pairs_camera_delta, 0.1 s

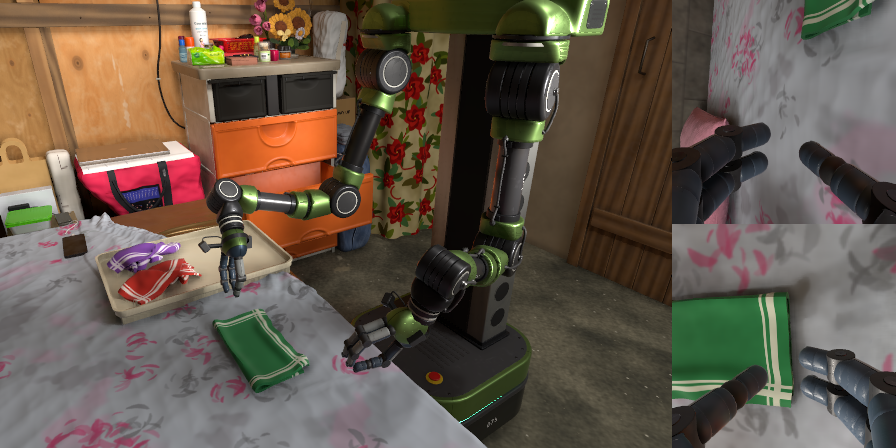R -259 162 1170, -5 98 19, -55 -18 82, 22, tips 0 -20 146, 12 19 147, -12 19 147. L 37 255 866, -83 56 1, 45 65 61, 21, tips 0 20 145, 12 -18 147, -12 -18 147. Base. Camera 1192, 0 -91 -41

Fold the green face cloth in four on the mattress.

R: position x=+4 y=+13 z=+0 rotation rx=+2.7 ry=+0.5 rz=-1.1 grip=+24 thumb thumb_x=+0 thumb_y=-12 thumb_z=+0 index index_x=+0 index_y=+12 index_z=+0 middle middle_x=+0 middle_y=+12 middle_z=+0 | L: position x=+0 y=+0 z=+0 grip=-1 thumb thumb_x=+0 thumb_y=+0 thumb_z=+0 index index_x=+0 index_y=+0 index_z=+0 middle middle_x=+0 middle_y=-1 middle_z=+0 | base forward=+0 left=+0 turn_left=+0.0
